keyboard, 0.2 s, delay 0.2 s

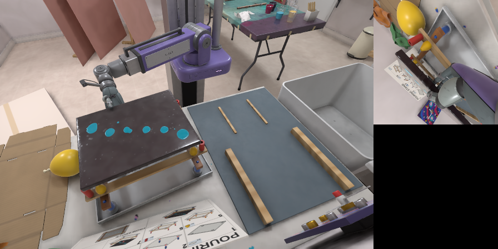R -292 458 467, 48 -42 -77, 10 90 -43, 13, tips 20 37 122, 24 67 123, 4 63 120, -14 61 121, -28 74 108. Base. Camera 639, -2 76 64, 100 3 0

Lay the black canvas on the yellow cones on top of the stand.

> d2 f8 x13
